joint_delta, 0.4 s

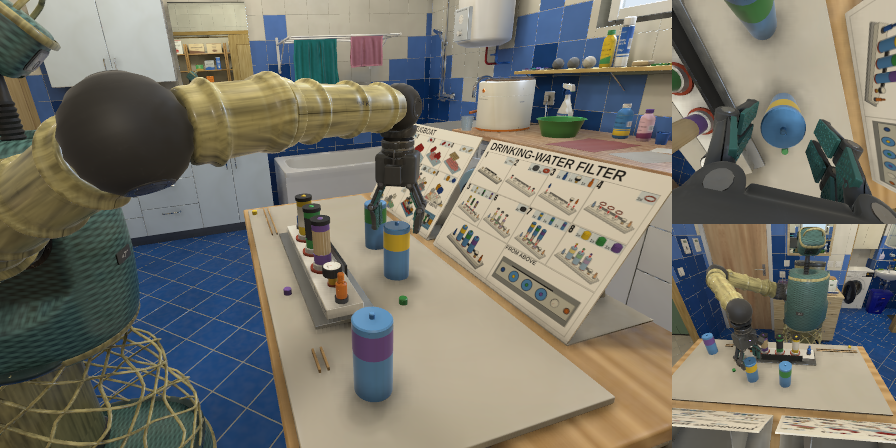R joints 118 29 69 84 -65 -86 -17, 833 -100 140, 0 0 -100, 91 -41 0, 73. Torso joints 473. Base. Camera 671 -818 431, 4 93 -37, 100 -7 -5

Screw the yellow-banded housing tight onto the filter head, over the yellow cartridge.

R484504500510486513507500 B500500500
